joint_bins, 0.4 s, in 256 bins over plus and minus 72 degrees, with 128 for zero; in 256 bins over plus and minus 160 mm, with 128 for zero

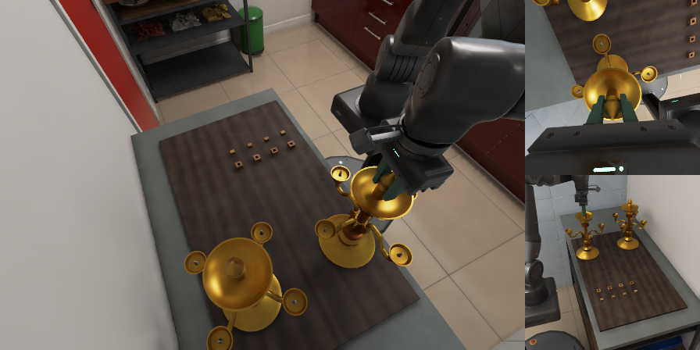R joints -52 26 76 0 78 -119, 408 347 1175, 0 0 -100, -16 -99 0, 27. Torso joints 536. Base. Camera 686 476 1581, -18 -51 -84, -92 40 -4

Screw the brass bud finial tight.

128 128 128 128 128 211 0 128 128 128 128
